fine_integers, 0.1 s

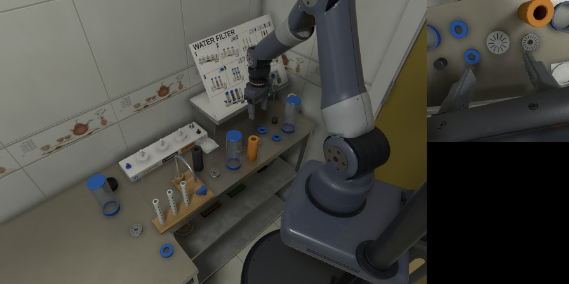R 387 -250 955, -7 1 -100, 27 96 -1, 66. Base. Camera 141 544 1614, 35 -62 -71, -89 -46 -3
38664,-24989,95464,-4253,-30452,-63,6640,0,0,0

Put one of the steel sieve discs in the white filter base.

41175,-22462,91311,-4971,-30268,-198,6640,5,2,0
